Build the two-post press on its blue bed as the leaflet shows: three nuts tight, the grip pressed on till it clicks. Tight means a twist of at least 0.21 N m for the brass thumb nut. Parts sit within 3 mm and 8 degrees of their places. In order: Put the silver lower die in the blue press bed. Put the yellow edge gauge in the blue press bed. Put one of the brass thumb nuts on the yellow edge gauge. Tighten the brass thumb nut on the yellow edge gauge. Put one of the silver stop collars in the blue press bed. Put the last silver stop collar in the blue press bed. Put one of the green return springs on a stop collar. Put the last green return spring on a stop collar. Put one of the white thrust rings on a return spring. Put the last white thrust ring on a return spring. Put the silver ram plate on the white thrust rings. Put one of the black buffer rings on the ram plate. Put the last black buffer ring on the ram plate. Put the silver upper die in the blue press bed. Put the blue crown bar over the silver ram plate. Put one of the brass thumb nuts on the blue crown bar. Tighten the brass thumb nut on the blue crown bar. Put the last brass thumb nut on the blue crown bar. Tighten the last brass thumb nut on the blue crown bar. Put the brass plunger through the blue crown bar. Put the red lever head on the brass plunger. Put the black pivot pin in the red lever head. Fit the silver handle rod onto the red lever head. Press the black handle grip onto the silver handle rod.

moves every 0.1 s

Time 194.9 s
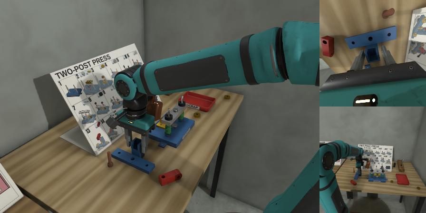C530 R484621393500600500413500550049

R501500499500500500460
R501500499500500500460
R500500499500500500460
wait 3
R501499500
R501498500
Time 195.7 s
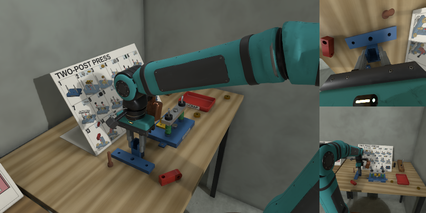C530 R484621393500600500413500550033

R501491500
R501481500
R501467499
R501459499
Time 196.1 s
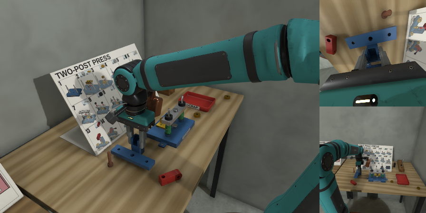C530 R484617393500600500413500550033

R500460499
R500467500
R501479500
hold
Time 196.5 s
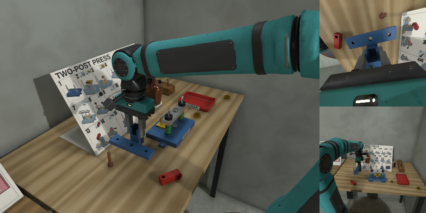C530 R484606393500600500413500550033

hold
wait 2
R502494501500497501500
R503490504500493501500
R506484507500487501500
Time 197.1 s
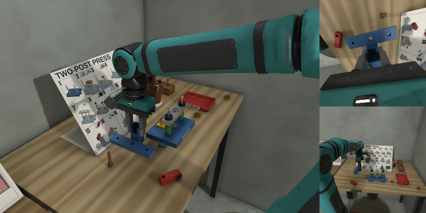C530 R484605393500600500412500548033

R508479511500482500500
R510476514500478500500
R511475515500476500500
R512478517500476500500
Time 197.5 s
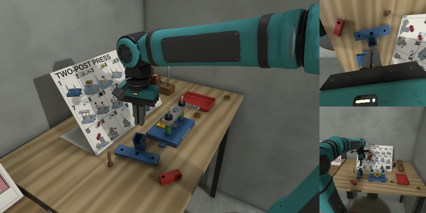C530 R487599397500600500404500528000

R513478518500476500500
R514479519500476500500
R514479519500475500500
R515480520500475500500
